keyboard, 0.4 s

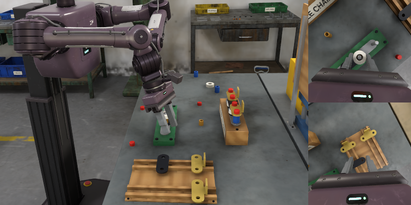R 27 500 923, 30 94 -16, -49 1 -87, 39. L 20 608 1234, 21 94 -26, -78 0 -63, 40. Base. Camera 684, -2 41 91, 100 4 0

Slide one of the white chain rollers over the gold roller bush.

L> f10 x9
